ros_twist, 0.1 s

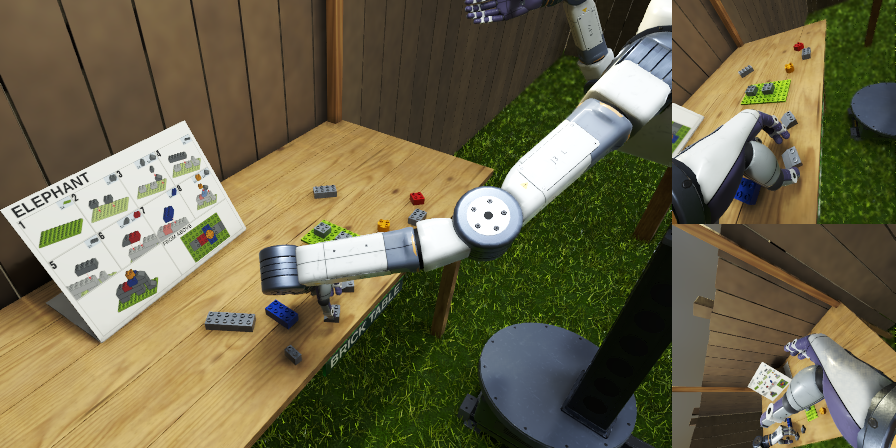R 498 -83 482, 16 98 7, 90 -12 -41, 96, tips 15 -12 123, 21 106 124, 4 106 125, -13 107 122, -28 104 102. L 378 606 46, -23 -18 -96, -61 79 0, 47, tips 15 -16 124, 23 -77 126, 6 -77 126, -10 -40 66, -21 -40 59. Base. Camera -49 1059 735, 53 -58 -62, -73 -68 0

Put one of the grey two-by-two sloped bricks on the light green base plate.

right_twist: {linear: {x: 0.000, y: 0.000, z: 0.000}, angular: {x: 0.00, y: 0.00, z: 0.00}}
right_gripper: {position: 0.096}
right_thumb: {thumb_x: 0.000, thumb_y: 0.000, thumb_z: 0.000}
right_index: {index_x: 0.000, index_y: 0.000, index_z: 0.000}
right_middle: {middle_x: 0.000, middle_y: 0.000, middle_z: 0.000}
right_ring: {ring_x: 0.000, ring_y: 0.000, ring_z: 0.000}
right_little: {little_x: 0.000, little_y: 0.000, little_z: 0.000}
left_twist: {linear: {x: -0.001, y: -0.004, z: -0.067}, angular: {x: 0.00, y: 0.00, z: 0.00}}
left_gripper: {position: 0.037}
left_thumb: {thumb_x: 0.000, thumb_y: -0.026, thumb_z: 0.000}
left_index: {index_x: 0.000, index_y: 0.026, index_z: 0.000}
left_middle: {middle_x: 0.000, middle_y: 0.031, middle_z: 0.000}
left_ring: {ring_x: 0.000, ring_y: 0.000, ring_z: 0.000}
left_little: {little_x: 0.000, little_y: 0.000, little_z: 0.000}
cmd_vel: {linear: {x: 0.000, y: 0.000}, angular: {z: 0.00}}
